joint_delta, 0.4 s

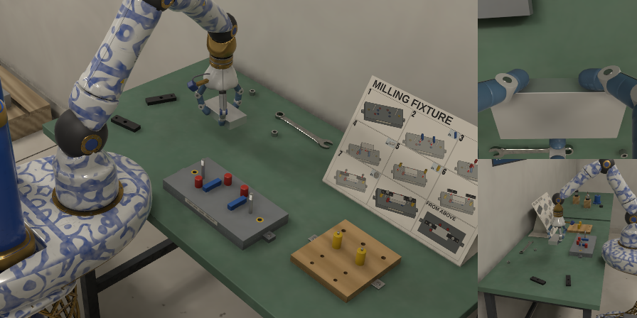R joints 9 28 20 106 -12 48 -41, 503 52 126, 0 1 -100, 55 84 1, 64, tips 0 -38 146, 30 13 144, -43 25 147. Torso joints 575. Base. Camera -596 -1168 1196, 56 58 -60, 74 -67 4

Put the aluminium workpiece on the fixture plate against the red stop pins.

R602411500624525461386485t500508498i489503498m522486495
